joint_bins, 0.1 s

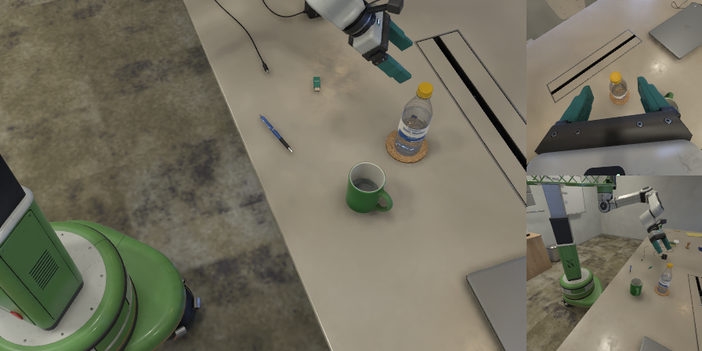R joints 32 105 108 88 -61 -44 112, 520 -652 295, 20 -71 -67, -96 -28 1, 80. Torso joints 441. Camera -385 -777 1233, 48 24 -84, 43 -90 -1

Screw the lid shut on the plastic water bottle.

128 128 128 128 128 128 128 216 128
